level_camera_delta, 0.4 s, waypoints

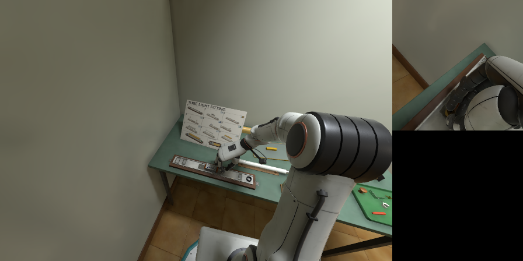R 168 689 441, 0 100 2, -100 0 1, 3, tips 21 54 176, 34 79 178, 9 79 178, -14 58 90, -31 56 81. Base. Camera 752, 0 67 75, 100 0 0

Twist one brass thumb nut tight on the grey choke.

R496501507498402499499t500500500i500500500m500500500r500499504l501500503 B500500500
